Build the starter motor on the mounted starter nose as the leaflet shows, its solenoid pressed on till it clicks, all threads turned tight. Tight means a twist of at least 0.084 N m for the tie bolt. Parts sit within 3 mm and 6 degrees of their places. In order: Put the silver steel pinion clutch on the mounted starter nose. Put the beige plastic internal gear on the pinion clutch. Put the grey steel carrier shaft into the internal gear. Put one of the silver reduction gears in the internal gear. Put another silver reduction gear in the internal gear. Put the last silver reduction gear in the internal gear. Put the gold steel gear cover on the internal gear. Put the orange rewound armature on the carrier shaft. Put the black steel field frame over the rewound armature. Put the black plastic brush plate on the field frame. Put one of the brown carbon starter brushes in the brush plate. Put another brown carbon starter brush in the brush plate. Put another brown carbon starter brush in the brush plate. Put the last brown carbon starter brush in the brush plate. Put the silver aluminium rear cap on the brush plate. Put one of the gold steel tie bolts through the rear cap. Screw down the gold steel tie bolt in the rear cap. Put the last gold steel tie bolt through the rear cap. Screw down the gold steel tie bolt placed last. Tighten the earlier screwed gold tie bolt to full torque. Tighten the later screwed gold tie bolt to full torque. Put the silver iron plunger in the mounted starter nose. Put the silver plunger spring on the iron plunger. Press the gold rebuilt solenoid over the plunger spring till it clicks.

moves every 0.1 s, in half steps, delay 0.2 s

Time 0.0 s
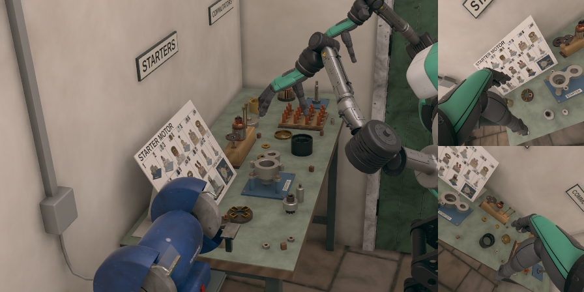C526 R585649714500600500404500526096t515488623i521606624m504606625r487607622l472604602e666654742 L536657626500600500597500474096t515512623i521394624m504394625r487393622l472396602e577647544

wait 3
Re506494501 L500502500e502494498
R500502500 Le504490496
Re512488501 Le505486493
Re512488501 Le503488494
Re514484500 Le505484493
Re516482500 Le507482491
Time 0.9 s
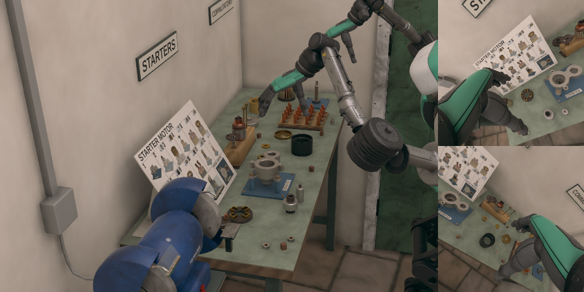C526 R585650714500600500404500526096t515488623i521606624m504606625r487607622l472604602e668652742 L536658626500600499596499474096t515512623i521394624m504394625r487393622l472396602e578644543

Re518480500 L500504500e507480491
R500500500e518476502 L500502500e507478491
Re520474502 Le507474491
Re522472500 Le509472491
Re520474500 Le509474491
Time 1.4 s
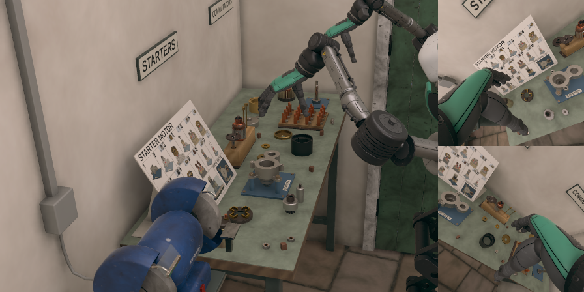C526 R585649714500600500404500526096t515488623i521606624m504606625r487607622l472604602e673646743 L536657626500600500597500474096t515512623i521394624m504394625r487393622l472396602e580639541

Re518474500 Le509474493
Re518470500 Le509470493
Re520468500 Le509472493
Re520466500 Le509470493
Re518466500 Le508470495
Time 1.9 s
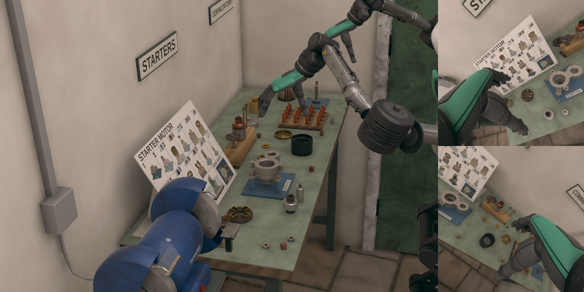C526 R585650714500600500403500526096t515488623i521606624m504606625r487607622l472604602e678638742 L536658626501600500597499474096t515512623i521394624m504394625r487393622l472396602e583631539

Re518466498 Le508468495
Re516468498 Le508472495
Re514472499 Le506476495
Re512472499 Le506476497
Re510474499 Le506476497
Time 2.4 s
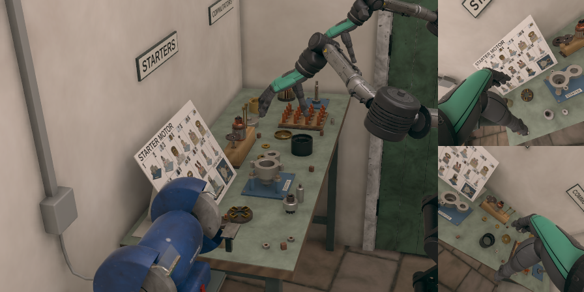C526 R585650714500600500404500526096t515488623i521606624m504606625r487607622l472604602e682629742 L536658626501600500597499474096t515512623i521394624m504394625r487393622l472396602e585623538

Re508476499 L500498498e504478498
Re510474499 Le504478498
R500498500e510472499 Le504476500
Re508476499 Le502478498
Re508472499 Le504476500
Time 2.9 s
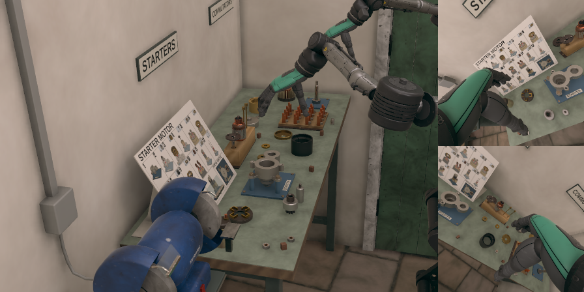C526 R585650714500600500404500526096t515488623i521606624m504606625r487607622l472604602e685622742 L536658626501600500597499474096t515512623i521394624m504394625r487393622l472396602e586617537

Re508470499 Le502476500
R500498500e508470499 L500500500e502476500
Re508468499 Le502474500
Re508468499 Le502474502
R502498500e506472499 L500498500e502476500
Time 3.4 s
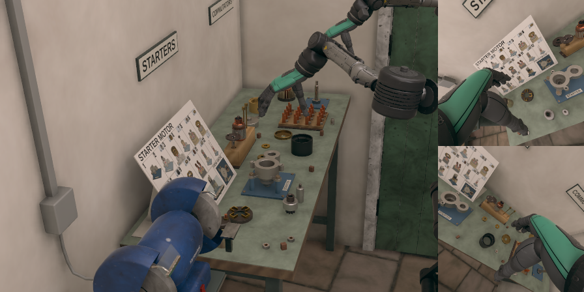C526 R585650714500600500404500526096t515488623i521606624m504606625r487607622l472604602e687614742 L536658626501600500597499474096t515512623i521394624m504394625r487393622l472396602e587611537

Re504480500 Le500484500
Re502484500 Le500488500
hold
Re502492500 Le500492500
L502498500
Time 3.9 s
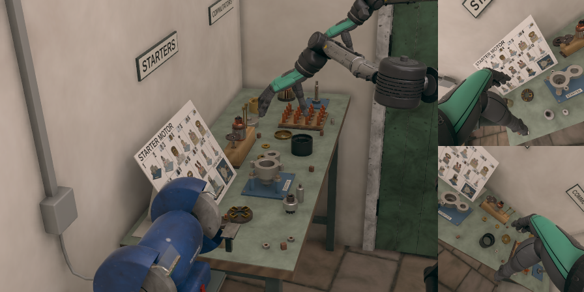C526 R586650714500600500403500526096t515488623i521606624m504606625r487607622l472604602e688609742 L536657626500600500597500474096t515512623i521394624m504394625r487393622l472396602e587607537

hold
hold
L500498500
hold
hold
hold
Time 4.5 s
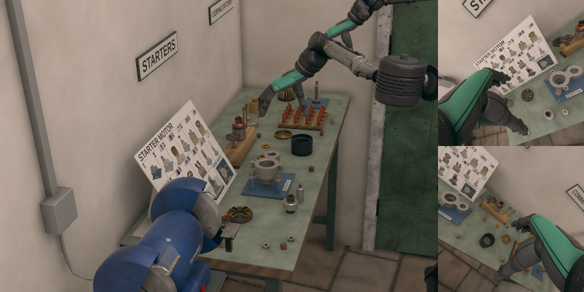C526 R586650714500600500404500526096t515488623i521606624m504606625r487607622l472604602e688608742 L536658626501600500597499474096t515512623i521394624m504394625r487393622l472396602e587606537

B503499500
B509498499
B515497499
R492502503 B520495498
B524494498
B529493498
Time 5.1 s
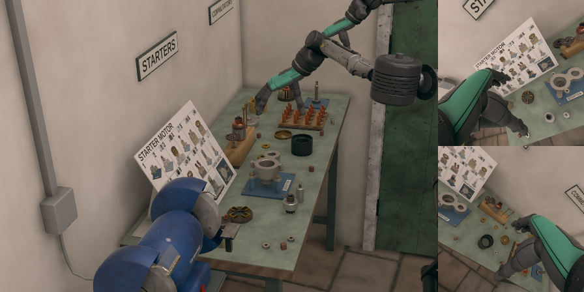C526 R581649717500600500404500527096t515488623i521606624m504606625r487607622l472604602e683608744 L532657628500600500596500473096t515512623i521394624m504394625r487393622l472396602e582606540

B533492497
B536491497
B538491497
B540490497
B541490496
